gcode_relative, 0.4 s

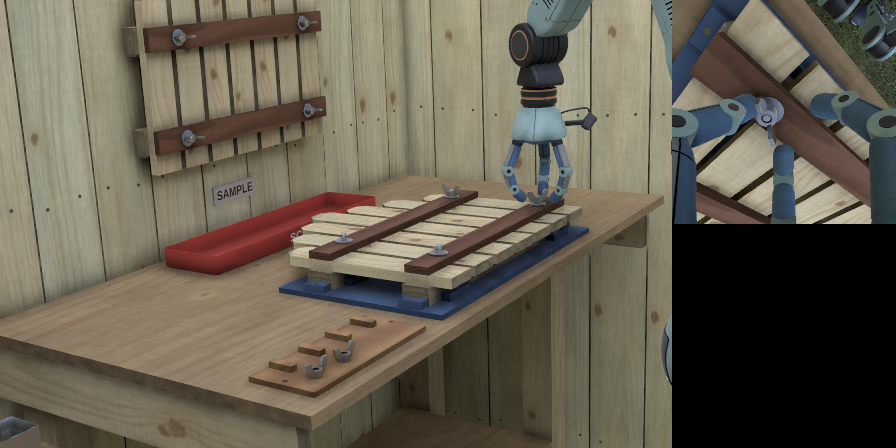R 288 -181 91, 0 0 -100, -12 99 0, 45, tips 0 -30 147, 27 16 147, -27 15 146. Base. Camera -211 1445 467, 47 -85 -24, -88 -47 -6

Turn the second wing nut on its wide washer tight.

G91 G1 X-0.7 Y34.6 Z-0.2 A0.0 B0.0 C0.0 S47.7
M100 (thumb) 0.0 -2.1 -0.1
